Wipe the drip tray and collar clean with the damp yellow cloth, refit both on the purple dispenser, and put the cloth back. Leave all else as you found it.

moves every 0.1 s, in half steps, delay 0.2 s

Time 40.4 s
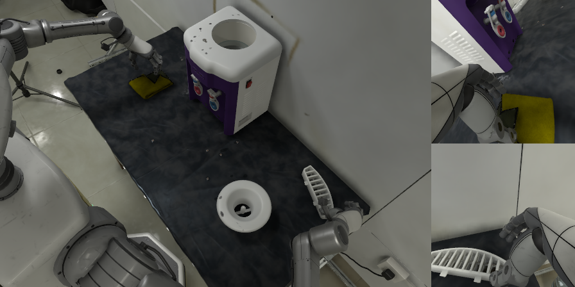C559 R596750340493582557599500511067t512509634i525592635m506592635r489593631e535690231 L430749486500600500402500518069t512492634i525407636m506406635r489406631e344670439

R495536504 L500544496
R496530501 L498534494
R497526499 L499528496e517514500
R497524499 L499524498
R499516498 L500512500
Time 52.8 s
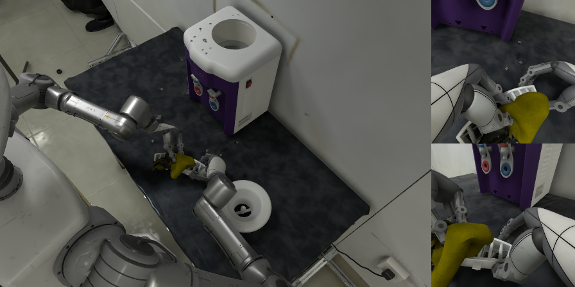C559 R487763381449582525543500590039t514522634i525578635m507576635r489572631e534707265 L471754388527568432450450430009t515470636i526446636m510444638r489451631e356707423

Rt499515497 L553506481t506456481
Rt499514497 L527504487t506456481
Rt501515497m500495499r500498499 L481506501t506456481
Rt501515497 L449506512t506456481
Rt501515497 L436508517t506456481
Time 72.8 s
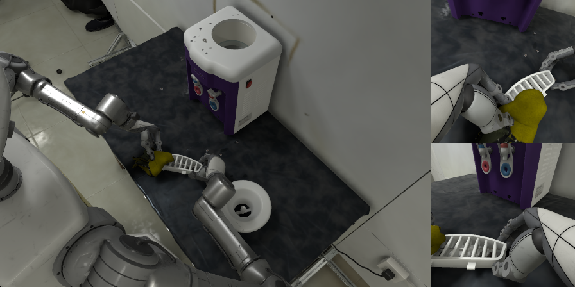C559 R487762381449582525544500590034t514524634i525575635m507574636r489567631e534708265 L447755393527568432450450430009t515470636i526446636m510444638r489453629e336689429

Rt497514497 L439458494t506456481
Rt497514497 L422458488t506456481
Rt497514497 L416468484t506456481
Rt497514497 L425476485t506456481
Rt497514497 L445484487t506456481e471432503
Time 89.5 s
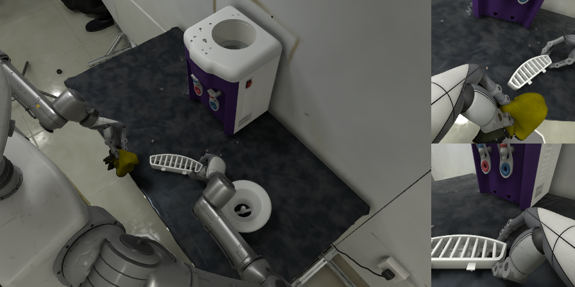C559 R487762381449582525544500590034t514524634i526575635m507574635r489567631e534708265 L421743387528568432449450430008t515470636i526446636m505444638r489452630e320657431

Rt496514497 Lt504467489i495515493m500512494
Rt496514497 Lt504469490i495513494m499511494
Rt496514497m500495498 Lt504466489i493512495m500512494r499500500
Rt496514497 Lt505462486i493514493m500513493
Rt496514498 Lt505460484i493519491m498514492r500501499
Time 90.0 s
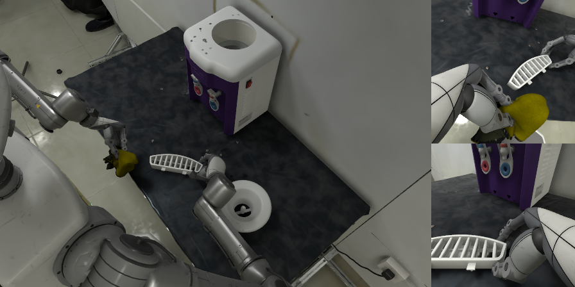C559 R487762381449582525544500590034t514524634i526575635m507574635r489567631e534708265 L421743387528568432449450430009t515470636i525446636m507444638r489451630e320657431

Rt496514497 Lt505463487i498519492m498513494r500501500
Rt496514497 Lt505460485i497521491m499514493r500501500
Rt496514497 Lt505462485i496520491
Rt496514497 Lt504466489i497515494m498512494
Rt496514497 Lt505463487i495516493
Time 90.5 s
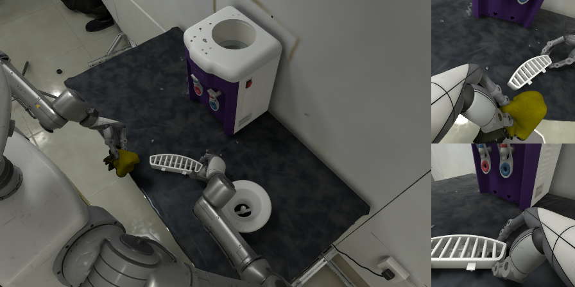C559 R487762381449582525544500590034t514524634i526575635m508574635r489567631e534707265 L421743387528568432449450430008t515471636i525448635m509445637r489452630e320657431

Rt496514497 Lt505459484i494517492m496513493
Rt496514497 Lt506456482i493518491m496514492r500501499
Rt496514497 Lt506455481i494521490m497515492r500502499
Rt496514497 Lt506455481
Rt496514497 Lt506455481
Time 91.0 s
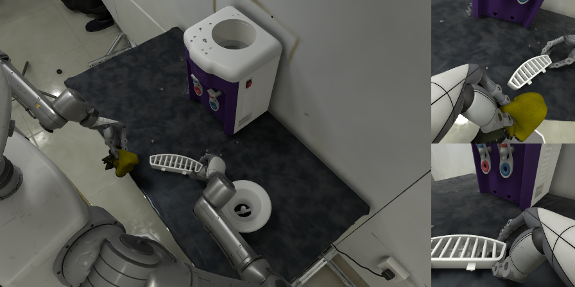C559 R487762381449582525544500590034t514524634i526575635m508574635r489567631e534707265 L421743386528568432449450430008t515470636i525446636m505445637r489452629e320657431

Rt496514497 Lt505462486i495517492m496512493r501500500
Rt496514497 Lt504470491i497513495m496510495r500499501
Rt496514497 Lt503473492i497511495m498510495
Rt496514497 Lt503473492
Rt496514497 Lt503473492r500499500
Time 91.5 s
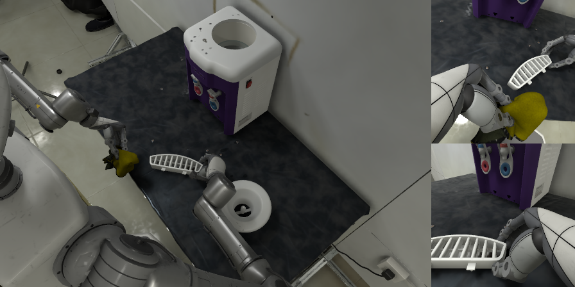C559 R487762381449582525544500590034t514524634i526575635m508574635r489567631e534707265 L421743387528568432449450430009t515471636i527447636m506444638r489452630e320657431

Rt496514497 Lt504470490i494513494m499511494
Rt496514497m500496499 Lt504466489i494515494m499512494r500500499
Rt496514497 Lt504467489r500501500
Rt496514497 Lt503474492i495512495m499510495r500499500
Rt496514497 Lt504470490i493511495m499511494r501500500
Rt496514497 Lt504466489i493513494m499512494r500501500
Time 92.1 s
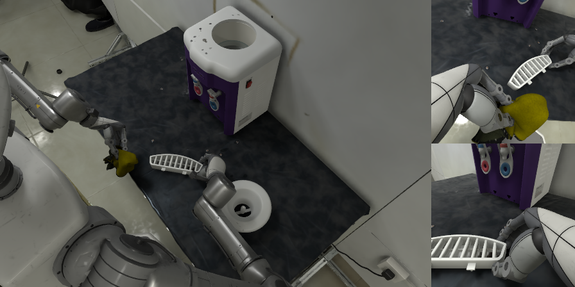C559 R487762381449582525544500590034t514524634i526575635m508574635r489567631e534707265 L421743387528568432449450430009t515471636i529448635m507444638r489451630e320657431

Rt496514497 Lt503473492i495511495m499510495r500499500
Rt496514497 Lt503473492
Rt496514497 Lt504470490i493512495m499511494r500500501
Rt496514497 Lt504471492m500511495r500499500
Rt496514497 Lt504468490i494515494m500512494r500501500
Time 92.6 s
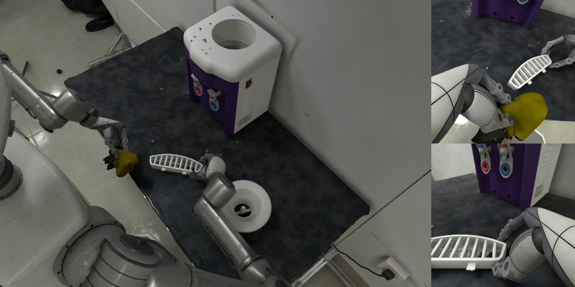C559 R487762381449582525544500590034t514524634i526575635m508574635r489567631e534707265 L421743387528568432449450430009t515470636i527446636m506444638r489450630e320657431

Rt496514497 Lt504465488i494516493m499513494
Rt496514497 Lt504465488
Rt496514497 Lt503472492i497512495m499510495
Rt497514497 Lt504469490i500515494m500511494
Rt497514497 Lt505465488i499516493m499512494r500501500
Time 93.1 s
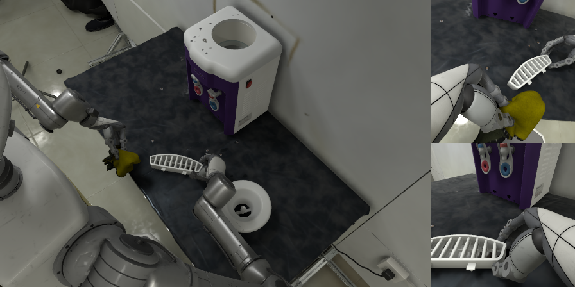C559 R487762381449582525544500590034t514524634i526575635m508574635r489567631e534707265 L421743387528568432449451430010t515471636i522446635m506445638r489451630e320657431

Rt497514497 Lt504467489i496514494m498511494
Rt497514497 Lt504465488m499512494
Rt497514497 Lt504468489m500511494
Rt497514497 Lt504465488i497517493m500512494
Rt497514497 Lt505462486i497519492m499513493r500501499
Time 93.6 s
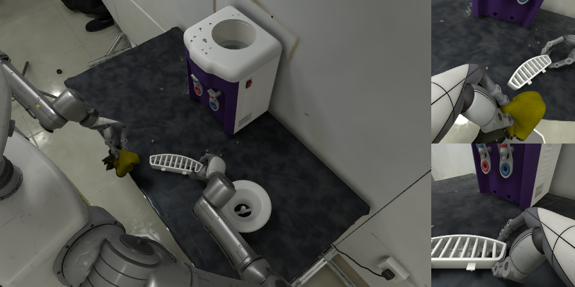C559 R487762381449582525544500590034t514524634i526575635m508574635r489567631e534707265 L421743387528568432449450430009t515471636i523446636m507444638r489452630e320657431

Rt497514497 Lt505460484i496519491
Rt497514497 Lt505461486i494516493
Rt497514497 Lt505458483i494518491m498514492
Rt497514497 Lt505463486i495517492m498513493
Rt497514497m499496499 Lt504471491i497513495m500510495r500499500
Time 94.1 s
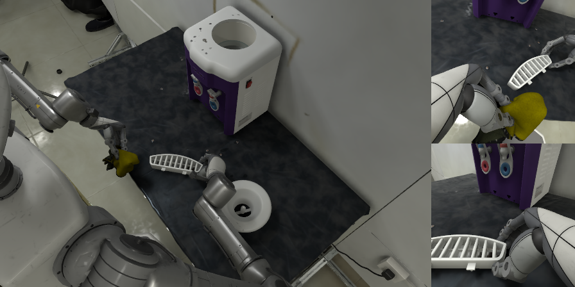C559 R487762381449582525544500590034t514524634i526575635m508574635r489567631e534707265 L421743387528568432449450430009t515470636i525447635m506445638r489452630e320657431

Rt497514497 Lt504471491
Rt497514497 Lt503473492i495511495
Rt497514497 Lt504471491i494512495
Rt497514497 Lt504467489i494514494m500512494
Rt497514497 Lt505464487i494517492m500513493
Rt497514497 Lt504467489i494515494m500512494
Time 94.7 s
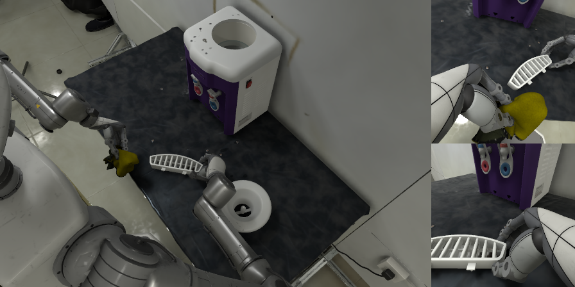C559 R487762381449582525544500590034t514524634i526575635m507574635r489567631e534707265 L421743387528568432449450430009t515470636i526446636m506444638r489450630e320657431

Rt497514497 Lt505464487i494516492m500513493
Rt497514497 Lt504467489i498517493m500512494
Rt497514497 Lt504466488
Rt497514497 Lt504468489i497516493
Rt497514497 Lt505464487i498518492
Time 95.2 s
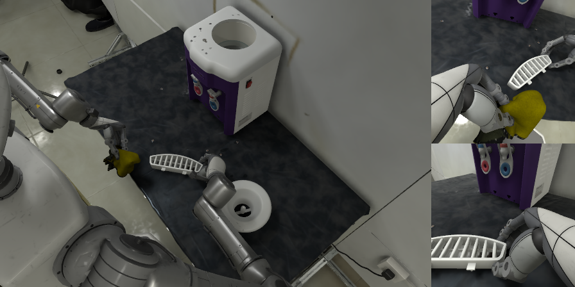C559 R487762381449582525544500590034t514524634i526575635m507574635r489567631e534707265 L421743387528568432449450430009t515470636i523445636m508444638r489450630e320657431

Rt497514497 Lt505462486i498518492m497513493r500501500
Rt497514497 Lt504469491i500513495m497510495r500500501
Rt497514497 Lt503472492i499512495m498509495
Rt497514497 Lt504468490i496514494m499511494r500501500
Rt497514497 Lt504465489i495515494m499512494r500501499
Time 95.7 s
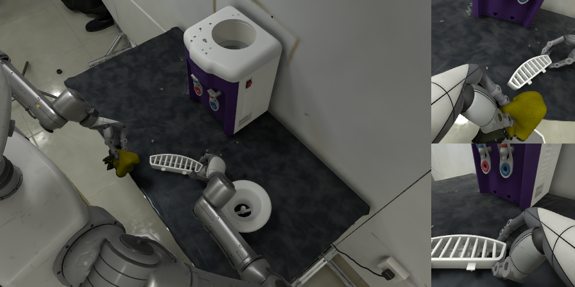C559 R487762381449582525544500590034t514524634i526575635m507574635r489567631e534707265 L421743387528568432449450430009t515471636i526447635m507445638r489451631e320657431

Rt497514497 Lt504466489
Rt497514497 Lt504471491i499513495m499510495
Rt497514497 Lt504467489i499514494m499511494
Rt497514497 Lt505464488i497516493m499512494
Rt497514497 Lt505460485i494517492m499513493
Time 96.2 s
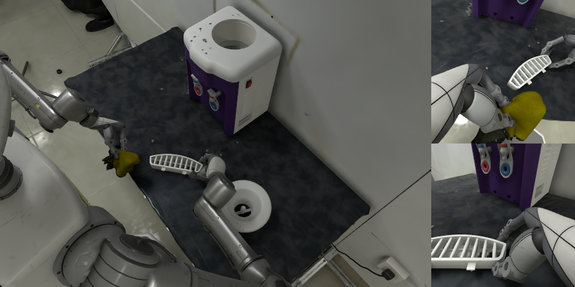C559 R487762381449582525544500590034t514524634i526575635m507574635r489567631e534707265 L421743387528568432449450430009t515471636i525447635m507445638r489451630e320657431

Rt497514497 Lt506457483i493518491m499514492r500501499
Rt497514497 Lt505463487i495516493m499513494r500501500
Rt497514497 Lt504472491i497512495m500510495r500499500
Rt497514497 Lt504468490i497515494m500511494
Rt497514497 Lt504468489r500501500
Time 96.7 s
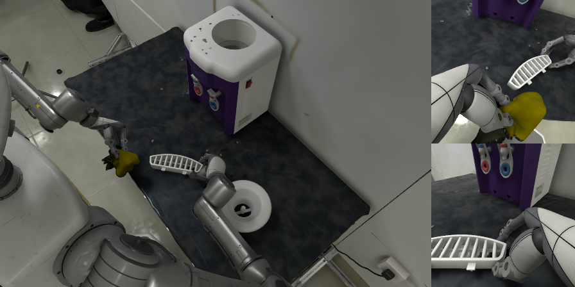C559 R487762381449582525544500590034t514524634i526575635m507574635r489567631e534707265 L421743387528568432449450430009t515471636i523446636m508445638r489451630e320657431

Rt497514497 Lt504468489r501500500
Rt497514497 Lt503473492i498512495m498510495
Rt497514497 Lt504470491i498513495
Rt497514497 Lt504466489i497515493m499511494r499500500
Rt497514497 Lt505463487i496517492m499513493
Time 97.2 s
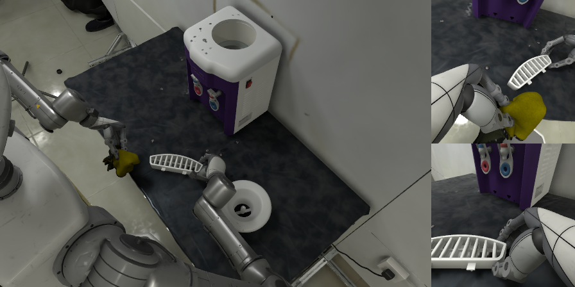C559 R487762381449582525544500590034t514524634i526575635m507574635r489567631e534707265 L421743387528568432449450430010t515471636i524446636m507444638r489450630e320657431

Rt497514497 Lt504465488i495514494m499512494
Rt497514497 Lt505463487r500501500
Rt497514497 Lt504467489i494513494m500511494
Rt497514497 Lt503473492i496510496m499510495r501500500
Rt497514497 Lt504472492
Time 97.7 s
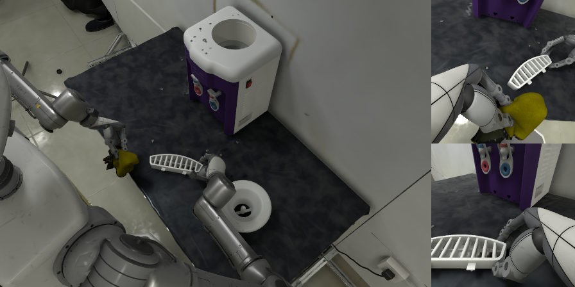C559 R487762381449582525544500590034t514524634i526575635m507574635r489567631e534707265 L421743387528568432449450430009t515471636i526448635m507444638r488451630e320657431

Rt497514497 Lt504469491i497512495
Rt497514497 Lt504469491
Rt497514497 Lt504472492i495510496r499499500
Rt497514497 Lt504471492
Rt497514497 Lt504471491i495511495
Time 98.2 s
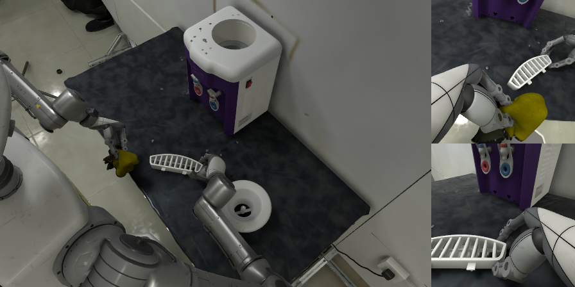C559 R487762381449582525544500590034t514524634i526575635m507574635r489567631e534707265 L421743387528568432449450430009t515471636i528448635m506444638r489450630e320657431

Rt497514497 Lt504469490i496513494
Rt497514497 Lt504466488i496516493m500512493r500501500
Rt497514497 Lt505463486i496518492m500513493
Rt497514497i498491498 Lt505460484i496520490m499514492
Rt497514497 Lt505463486i495517492m497513493r500501499
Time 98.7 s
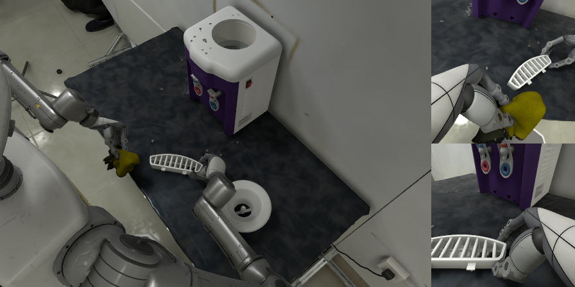C559 R487762381449582525544500590034t514524634i526575635m507574635r489567631e534707265 L421743387528568432449450430009t515470636i525446636m508444637r488450630e320657431

Rt497514497 Lt505460484i494518491m496513493r500502499
Rt497514497 Lt506457482i493520490m496515492
Rt497514497 Lt506455481i493521490
Rt497514497 Lt506455481
Rt497514497 Lt506457482i493520490
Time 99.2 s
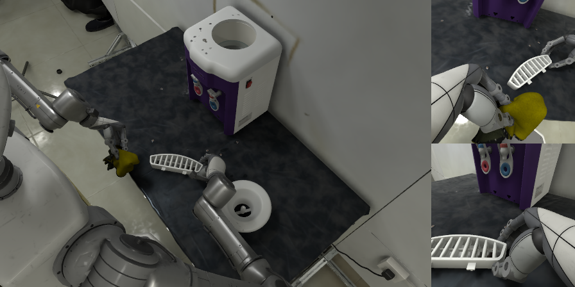C559 R487762381449582525544500590034t514524634i525575635m507574635r489567631e534707265 L421743387528568432449450430008t515470636i526447635m508444637r488451630e320657431

Rt497514497 Lt505464487i495515493m498512493r501500500
Rt497514497 Lt503473492i497511496m498510495r501499501
Rt497514497 Lt504470491i494511495m498511495
Rt497514497 Lt504466489i493513494m498512494r500501500
Rt497514497 Lt505463486i494517492m499514493
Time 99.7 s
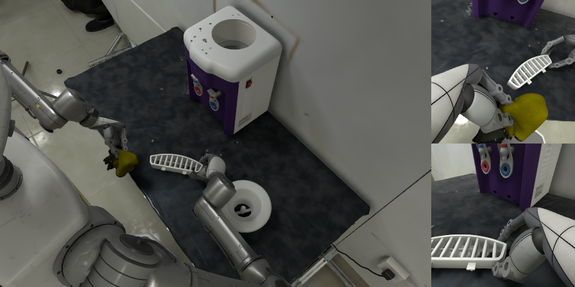C559 R487762381449582525544500590034t514524634i525575635m507574635r489567631e534707265 L421743387528568432449450430009t515471636i527447636m507444638r489450631e320657431

Rt497514497 Lt505460484i493518491m499515492r500502499
Rt497514497 Lt505463487i493516493m498513493
Rt496514497 Lt504469490i496514494m496511494r500501500
Rt496514497 Lt503472492i496512495m496510495
Rt496514497 Lt504472492
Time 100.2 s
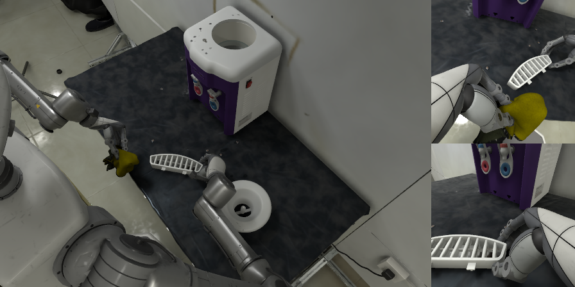C559 R487762381449582525544500590034t514524634i525575635m507574635r489567631e534707265 L421743387528568432449450430009t515471636i525447635m508444638r489451630e320657431

Rt496514497 Lt504467489i496513494m499512494
Rt496514497 Lt505463487i495515493m500513493r500501499
Rt496514497 Lt505463487
Rt496514497 Lt504471491i496510496m497510495r500499500
Rt496514497 Lt504472492i497509496
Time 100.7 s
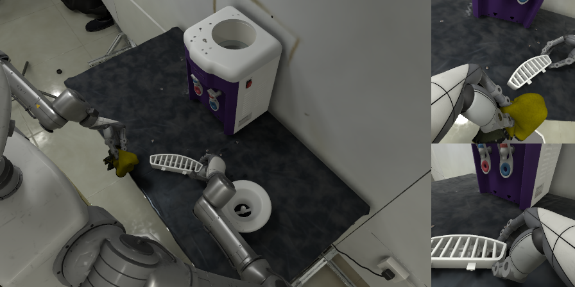C559 R487762381449582525544500590034t514524634i525575635m507574635r489567631e534707265 L421743387528568432449450430009t515471636i525449635m510445637r489452630e320657431

Rt496514497 Lt504472492i497510496
Rt496514497 Lt504468490i496512495m499511495
Rt496514497 Lt505464488i496514494m499512494r500501500
Rt496514497 Lt505461486i496517492m499513493
Rt496514497 Lt506458483i496519491m498514492r500502499
Rt496514497 Lt506456482i495520490m498515492r500502499
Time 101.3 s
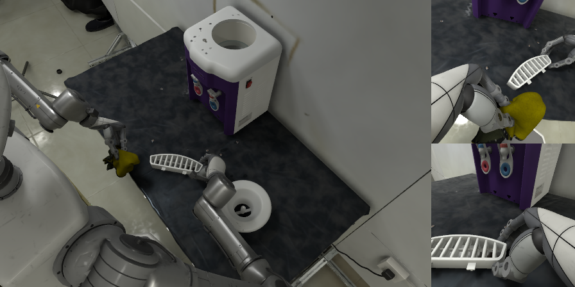C559 R487762381449582525544500590034t514524634i525575635m507574635r489567631e534707265 L421743387528568432449451430009t515471636i524447635m507444638r489451630e320657431

Rt496514497 Lt506455481i494521490
Rt496514497 Lt506455481
Rt496514497 Lt506455481i493520490
Rt496514497i500491498 Lt506455481
Rt495514497 Lt506455481
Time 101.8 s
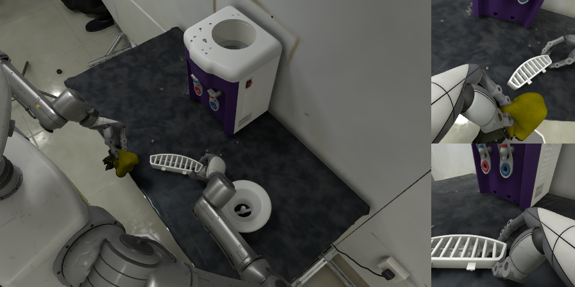C559 R487762381449582525544500590034t514524634i526575635m507574635r489567631e534707265 L421743387528568432449450430008t515470636i525448635m509445637r489452630e320657431

Rt495514497 Lt506455481
Rt495514497 Lt506455481
Rt495514497 Lt506455481
Rt495514497 Lt506455481
Rt495514497 Lt506455481
Rt495514497 Lt506455481
Rt495514497 Lt506455481
Rt495514497 Lt506455481
Rt495514497 L499498498502500499500t506455481
Rt495514497 L514498503512502502500t506455481e529502514
Rt495514497 L533496508523506504500t506455481e565498532
Rt495514497 L556494516536510505500t506455481e601492548
Rt496514497 L573494520545512506500t506455481e629502547
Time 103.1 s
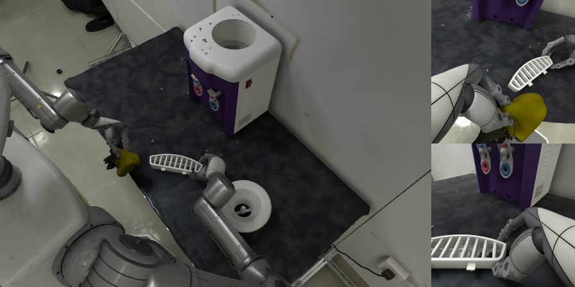C559 R487762381449582525544500590034t514524634i526575635m507574635r489567631e534708265 L424743388526574438449456426008t515470636i525447635m509445637r489452630e326657435

Rt496514497 L580494522552512505500t506455481e634516539
Rt496514497 L578494523552512507500t506456481e637524525
Rt496514497 L571500517543508504500t506456481e621522516
Rt496514497 L563508507527506502500t506456481e595522505
Rt496514497 L549518498513504501500t506457481e566526499
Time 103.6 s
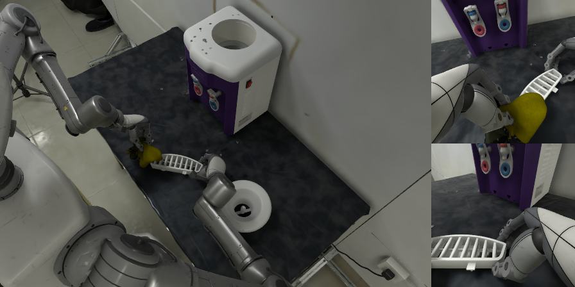C559 R487762382449582525544500590034t514524634i526575635m507574635r489567631e534708265 L444743396516595472443486419008t515469636i525446636m510444638r489452630e360660444

Rt496514497 L530524490t506457481e545528495
Rt496514497i498491498 L515524483t506457481
Rt496514497 L505522481t506457482
Rt496514497 L500524478t506457482
Rt496514497 L497524477t506457481
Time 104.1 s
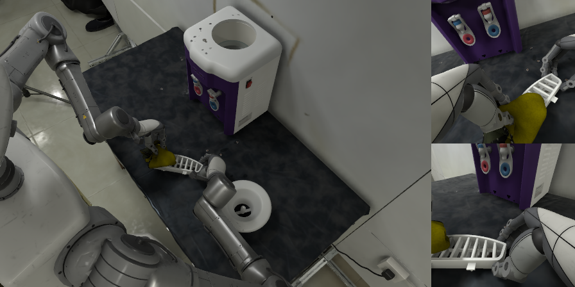C559 R487762381449582525544500590034t514524634i525575635m507574635r489567631e534708265 L452750393515596477442490419008t515468636i525446636m510443638r489452630e371668443

Rt496514497 L496522480t506457481
Rt495514497 L496522478t506457481
Rt495514497 L498518484t506457482e510516494
Rt495514497 L496514491t506457482
Rt495514497 Lt506457481
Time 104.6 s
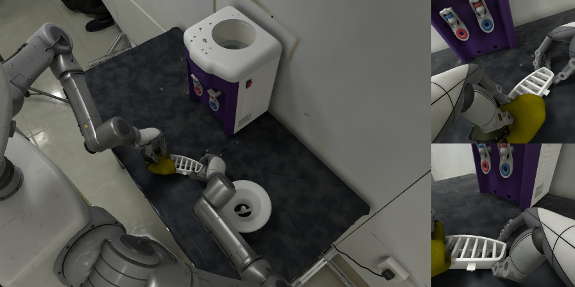C559 R487762381449582525544500590034t514524634i525575635m507574636r489567631e534707265 L452753389515596478442491419008t515468636i525446636m510443638r489454629e374673441

Rt495514497 Lt506457481
Rt495514497 Lt506457481
Rt495514497 Lt506457481
Rt495514497 Lt506457481
Rt496512497i499493498 Lt506457481
Rt498505499i500497499m500498499 L497510499496500500500t506457481
Rt500499500i500501500m500501500 L498510501490500502500t506457481
Rr500501500 L499510503485498506500t506457481
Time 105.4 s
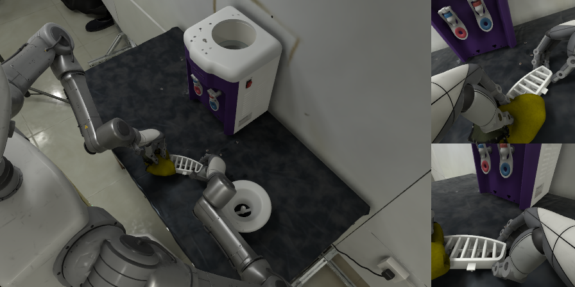C559 R487762381449582525544500590035t514523634i525575635m507574635r489567631e534707265 L452754389515596475442488419008t515468636i525446636m510444638r489455628e374673441

Ri500501500m500501500r500502500 L497508503481498507500t506457481
R494498502500496500500t500499500i500501500m500501500r500502500 L497508503477498507500t506457481
R487498505500490500500t500498500i500502500m500503500r500503500 L498508505475498508500t506457481e490470508
R483498505500488500500t499494500i500506500m500507500r500507500 L498508505477498507500t506456481
R485498506502488499500t499492500i500509500m500510500r500512500 L497506503479498506500t506456481
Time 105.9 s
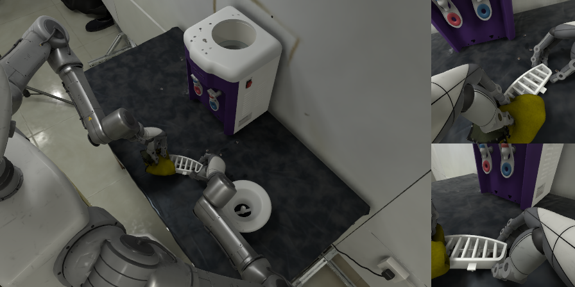C559 R486763382448582523541500591040t514521634i525578636m507576636r489570631e535707266 L452754389509591460445471422008t515469636i525446636m510444638r489455628e372666443

R484498504500488500500t499495500r500512500 L496504501483500505500t506456481
R484496504500488500500t500499500i499503500m499503500r500510500 L496504501489500504500t506456481
R490498502500492500500 L497504499493500503500t506456481
L497502499t506456481
Rt500501500 Lt506456481
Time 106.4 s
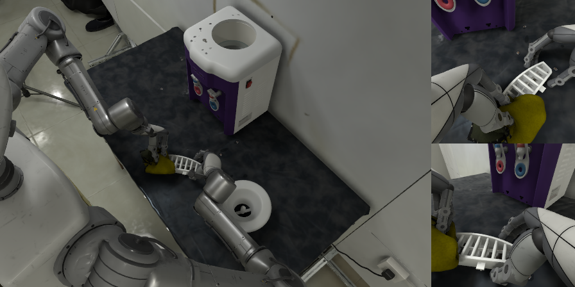C559 R482762383446582518531500595055t513515634i525586636m506586636r489585631e537704271 L452754389505585448447458426008t515469636i525447635m510444638r489456628e371662444

Lt506456481
Lt506456481
Rt500502500i500499500m500498500r500499500 Lt506456481
Rt501505500i500495500m500495500r500496500 Lt506456481
Rt501508500i500492500m500492500r500492500 Lt506456481
Rt502510500i500490500m500490500r500490500 Lt506456481
Rt500499500i501500500m500490500r500489500 Lt506456481
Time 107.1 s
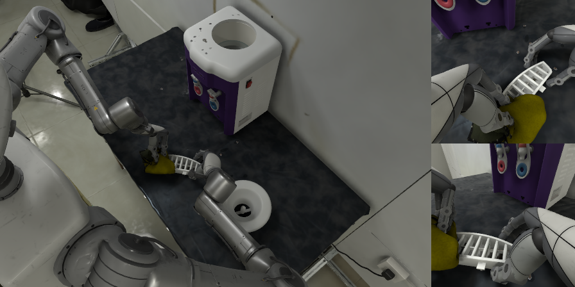C559 R482762383446582518531500595047t513519634i524583636m506582636r489583631e537704271 L452754390505585448447458426008t515469636i525447635m510444638r489456628e371662444

Rt500503499i500498499m500499499r500496500 Lt506456481
Rt501511498i500495499 Lt506456481
Rt502519496i499491498m500499498 Lt506456481
Rt502519496i499490498m500496498r500499500 Lt506456481
R498498501t501518497i499489498m500494499r500497499 Lt506456481
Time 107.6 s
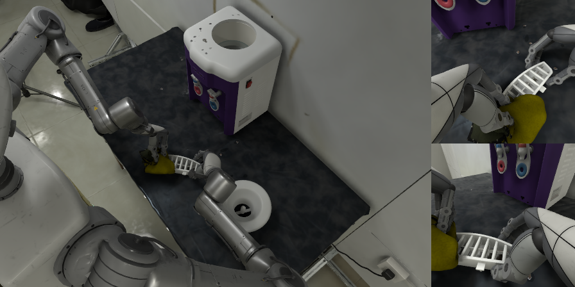C559 R482762383446582518531500595042t514521634i525580635m506578635r489574631e537704271 L452754390505585448447458426008t515469636i525447635m510444638r489456628e371662444

Rt501517497 Lt506456481
Rt501517497 Lt506456481
Rt501518496 Lt506456481
Rt501518496 Lt506456481
Rt501518496 Lt506456481
Rt501518496 Lt506456481
Rt501518496 Lt506456481
Rt501518496 Lt506456481
Rt501518496 Lt506456481
Rt501518496 Lt506456481
Rt501518496 Lt506456481
Rt501518496 Lt506456481
Rt501518496 Lt506456481
Rt501518496 Lt506456481
Rt501518496 Lt506456481
Rt501518496 Lt506456481
Rt501518496 Lt506456481
Rt501518496 L497506499t506456481
Rt501518496 L501508497t506456481
Rt501518496 L523508493t506456481
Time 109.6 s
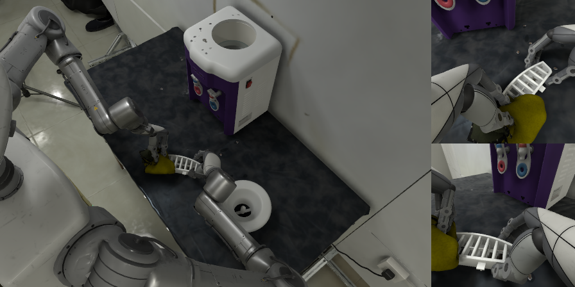C559 R482762383446582518531500595041t514521634i525580635m506578636r489574631e537704271 L452754390505585448447458426008t515470636i525447635m510444638r489456627e371662444

Rt501518496 L545506488t506456481
Rt501518496 L557506486t506456481
Rt501518496 L559506487t506456481
Rt501518496 L558506488t506456481
Rt501518496 L549506489t506456481
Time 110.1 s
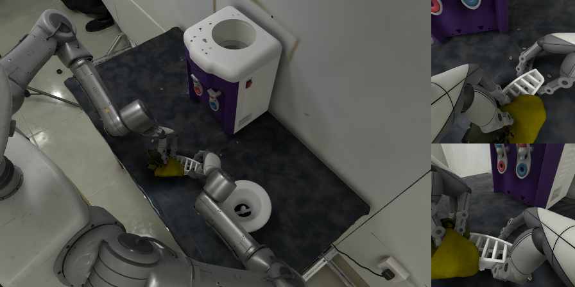C559 R482762383446582518531500595041t514521634i525580635m506578636r489574631e537704271 L463755387504585447447457427008t515470636i525447635m510444638r489456627e382664443

Rt501519496i499489498m500494498r500499500 L509508496t506456481
Rt501519496 L467508504501498497500t506456481
Rt501519496 L445508507t506456481
Rt501519496r500498500 L438510507t506456481
Rt501519496 L438510507t506456481
